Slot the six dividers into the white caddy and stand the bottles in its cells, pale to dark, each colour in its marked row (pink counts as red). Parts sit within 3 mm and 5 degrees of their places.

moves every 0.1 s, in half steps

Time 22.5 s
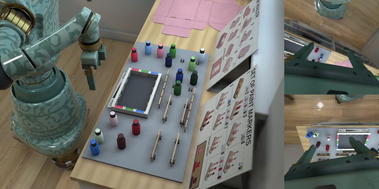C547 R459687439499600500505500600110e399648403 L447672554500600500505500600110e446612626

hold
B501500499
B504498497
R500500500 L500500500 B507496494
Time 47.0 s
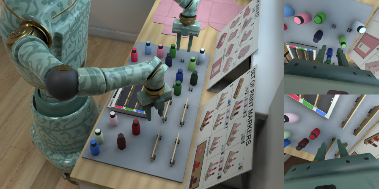C547 R511720419502600497592500538036e448644390 L545718512495598481596500473036e512677584

R504498450503558501500
R504500450503558501500
R504500456502552499500
R504500463502544499500
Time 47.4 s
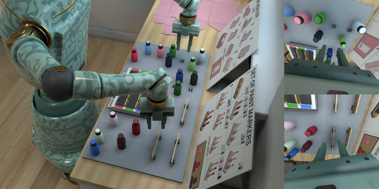C547 R512720408500600498600500496036e446644389 L545718512495598481596500473036e512677584

R503500471502534499500
R501502478502526499500e498492501
R501502485502518499500e498494501
R499502492500510500500
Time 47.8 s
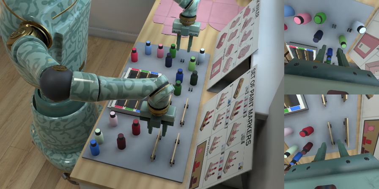C547 R512721403500600500597500474036e445643388 L545718512495598481596500473036e512677584

R499502496
R500502500
hold
R498500501
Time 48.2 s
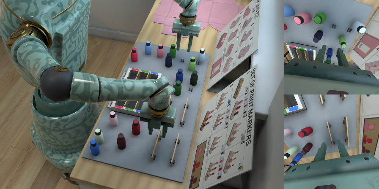C547 R513722403500600500596500473036e446644388 L545718512495598481596500473036e512677584

hold
hold
hold
R497512503
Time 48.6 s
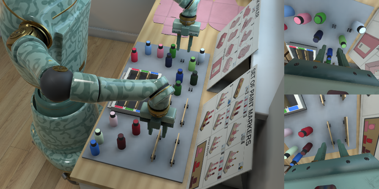C547 R512722403500600500596500473036e445644388 L545718512495598481596500473036e512677584

R495528504500502500500
R493550505
R493564505
R495560504
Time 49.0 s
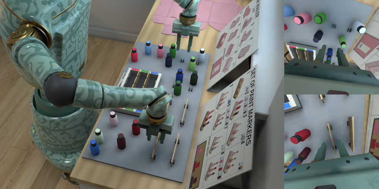C547 R511734404499600500596501472036e447648388 L545718512495598481596500473036e512677584

R498544501
R498526501
R500516500
R500510500
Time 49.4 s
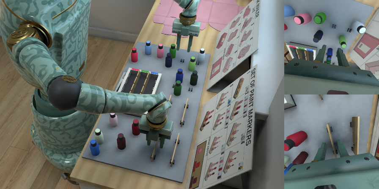C547 R511740404500600500596500472036e448652388 L545718512495598481596500473036e512677584

R500504500
R498500501
hold
hold
hold
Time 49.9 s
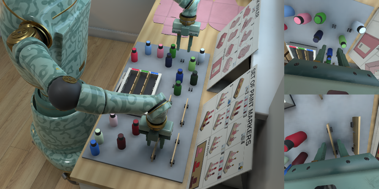C547 R511740404500600500596500472036e448653388 L545718512495598481596500473036e512677584

R500498500500500500464
hold
hold
hold
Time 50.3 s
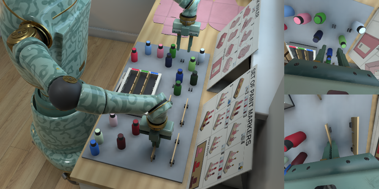C547 R512740403500600500596500472003e449653388 L545718512495598481596500473036e512677584

R494488502
R494464502
R494438513500492500500
R490420533500482500500
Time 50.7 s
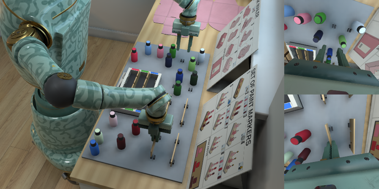C547 R511731405500600500597500477003e447649388 L545718512495598481596500473036e512677584

R489424553500468500500
R483442572501454502500
R479464586501446502500
R481482591500444500500
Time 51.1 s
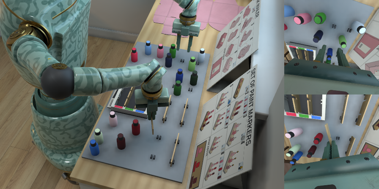C547 R507720422500600500599500512003e446642389 L545718512495598481596500473036e512677584

R480492594500444500500
R479498592501444502500
R479498590502442499500e531494527
R479498590502442499500
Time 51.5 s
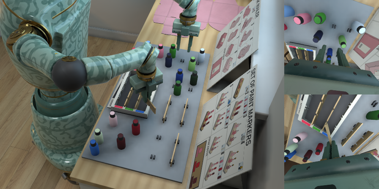C547 R503719442500600500584500554003e452641394 L545718512495598481596500473036e512677584

R479498592500444500500
R481500591500444500500
R481502591502444499500
R479504590503444501500
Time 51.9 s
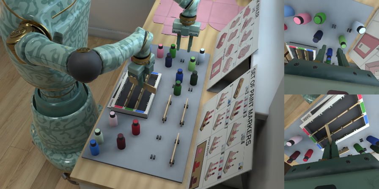C547 R499720463500600500553500585003e461641403 L545718512495598481596500473036e512677584

R480512581500450500500
R485524567500460500500
R489532546502472499500
R493532523502486499500
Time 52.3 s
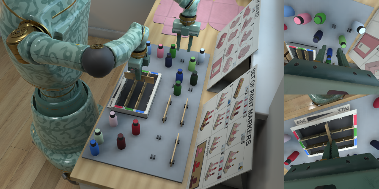C547 R496725475500600500528500596003e469645412 L545718512495598481596500473036e512677584

R498526507
R500518500
R499510498500500500500
R497504499
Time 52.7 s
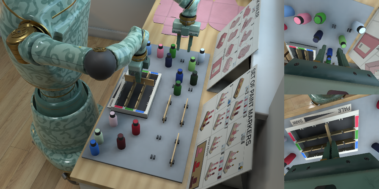C547 R496729476500600500527500596003e470648413 L545718512495598481596500473036e512677584

hold
hold
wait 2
R498504501501500502500
R497510499501500504500
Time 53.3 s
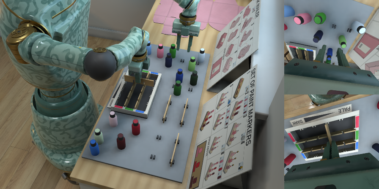C547 R495730476499600501527500596003e470649413 L545718512495598481596500473036e512677584

R496512499502500506500
R496512501502500506500
R499510503501498504500
R500506500501500502500
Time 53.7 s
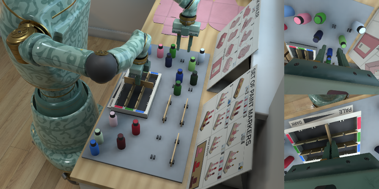C547 R495733476495600502527500596003e471651413 L545718512495598481596500473036e512677584

R499502498
R497502499500502500500
R497500499500504500500
R499500496499504498500
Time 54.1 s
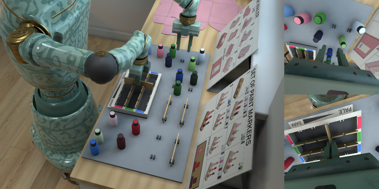C547 R495733476495600502529499596003e471652413 L545718512495598481596500473036e512677584

R501502496499500496500
R503504497496498495500
R504504501496500495500
R503502501497502497500
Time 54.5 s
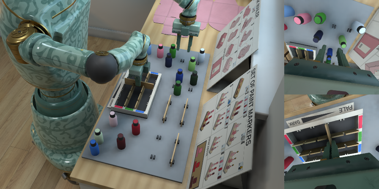C547 R495734476498600500528500596003e471652413 L545718512495598481596500473036e512677584

R503500501499504498500
R503500501500504500500
R501502502499502498500
R498504501501498497500
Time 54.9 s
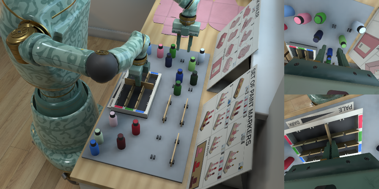C547 R495734476499600500529500596003e471652414 L545718512495598481596500473036e512677584

R498506501501498497500
R497504499499498498500
hold
hold
hold
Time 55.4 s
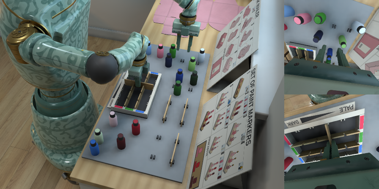C547 R495735475500600500528500596003e471652413 L545718512495598481596500473036e512677584

R498506501
R498512501
R500516500
R500516500
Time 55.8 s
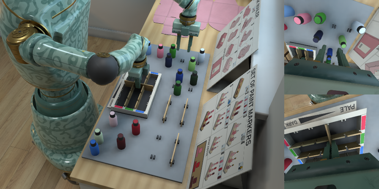C547 R495738475500600500528500596003e471654414 L545718512495598481596500473036e512677584

R498510501
R498506501
hold
hold
R498506501500500500533
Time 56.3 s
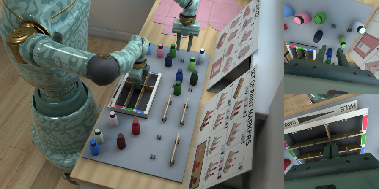C547 R495739475500600500528500596003e471655414 L545718512495598481596500473036e512677584

hold
hold
hold
R500484500
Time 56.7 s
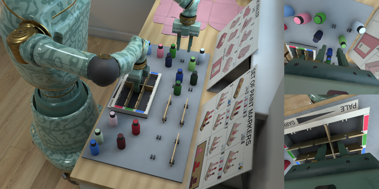C547 R495740476499600500528500596036e472655414 L545718512495598481596500473036e512677584

R502462499500502500500
R512440492500512500500
R526426478500528500500
R543430466500542500500
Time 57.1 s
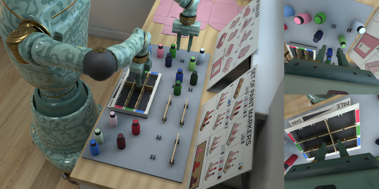C547 R499728473500600500538500592036e469647412 L545718512495598481596500473036e512677584

R554452460500552500500
R559472456500558500500
R558486454500558500500
R558494454500558500500
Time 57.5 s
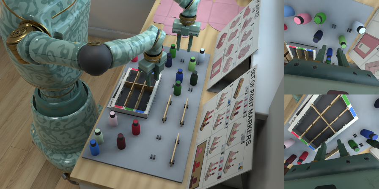C547 R511720464500600500573500568036e467642411 L545718512495598481596500473036e512677584

R558498454500558500500
R558500454500558500500
R561500455499558498500
R559500456497558499500
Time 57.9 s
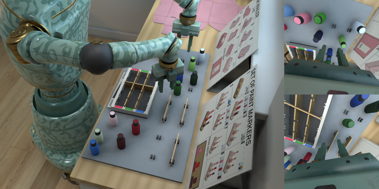C547 R525720453500600501596500529036e469643413 L545718512495598481596500473036e512677584

R559498456498558501500
R554498460500552500500
R545500465499544498500
R534502471499536498500
